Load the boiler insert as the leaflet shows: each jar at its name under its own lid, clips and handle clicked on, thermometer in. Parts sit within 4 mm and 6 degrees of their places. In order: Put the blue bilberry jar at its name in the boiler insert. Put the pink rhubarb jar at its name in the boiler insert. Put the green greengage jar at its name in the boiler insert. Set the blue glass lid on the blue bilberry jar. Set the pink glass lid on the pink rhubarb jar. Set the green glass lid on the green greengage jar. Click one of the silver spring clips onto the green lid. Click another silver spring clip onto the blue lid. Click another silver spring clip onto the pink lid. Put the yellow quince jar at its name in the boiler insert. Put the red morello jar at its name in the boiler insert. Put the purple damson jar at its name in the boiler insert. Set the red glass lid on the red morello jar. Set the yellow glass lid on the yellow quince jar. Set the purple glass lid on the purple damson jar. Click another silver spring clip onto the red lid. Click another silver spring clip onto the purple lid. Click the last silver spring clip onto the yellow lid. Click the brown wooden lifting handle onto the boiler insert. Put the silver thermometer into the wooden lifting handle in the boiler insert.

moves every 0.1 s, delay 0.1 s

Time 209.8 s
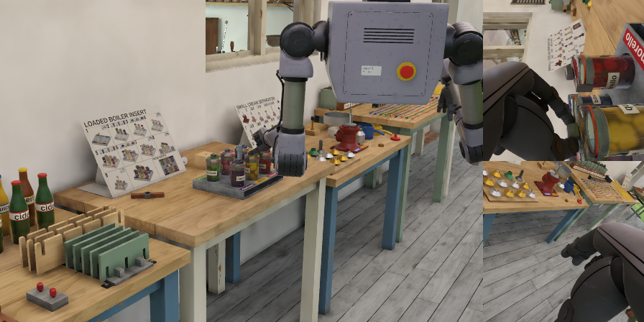C516 R685598757500600506507494600096t515488623i526605624m505606625r484606622l460602603e681606670 L513641777431557545459521411006t514469624i521442625m505455563r488457555l472460551e538616655

hold
L500500500501500500500
L500502501501501501500
L500504501
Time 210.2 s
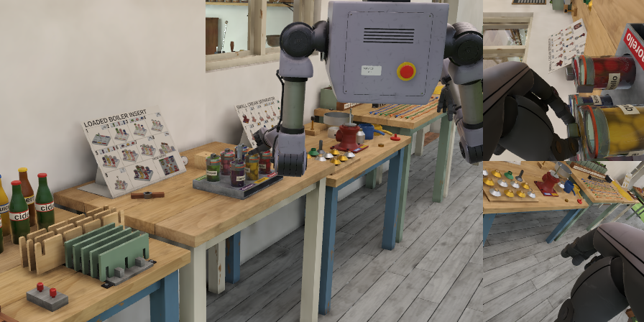C516 R685598757500600506507494600096t515488623i526605624m505606625r484606622l460602603e681606670 L513642777431557545459521411006t514469624i521442625m505455563r488457555l472460551e538616655

L500505500
hold
L500501500
hold
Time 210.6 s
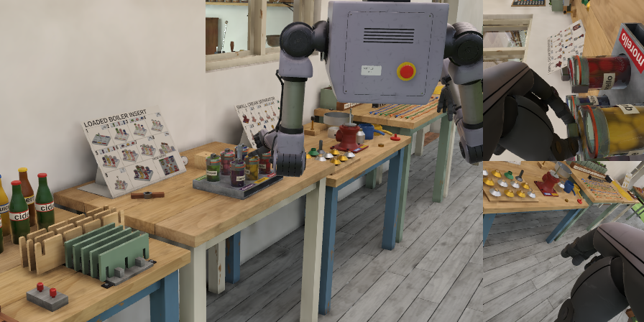C516 R685598757500600506507494600096t515488623i526605624m505606625r484606622l460602603e681606670 L513643778431556546458521412006t514469624i521442625m505455563r488457555l472460551e537616655

L500500500
Lt501492498i500508497
Lt500497499i500503499
L500499500t500501500i500499500
hold
L500498500t500501500i500499500
L500493500i500499500
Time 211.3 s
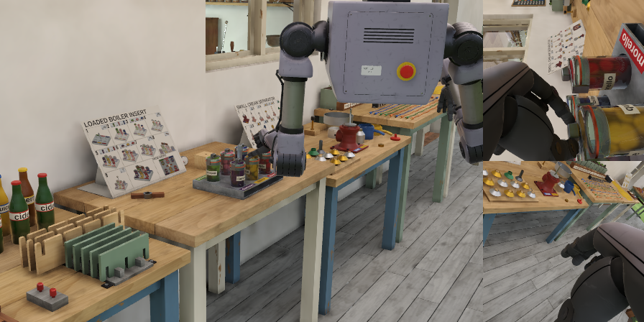C516 R685598757500600506506494600096t515488623i526605624m505606625r484606622l460602603e681606670 L513643778431556546458521412008t513471624i522441625m505455563r488457555l472460551e537616655

L498487499500499499500t500503500i500497500
L489478496499496495500t501506500i501492500m500501503r500501503l500501502
L477474492498493492500t501506500i501491500m500501506r500501505l500501504
L465482488498492490500t501503500r500501506l500501504
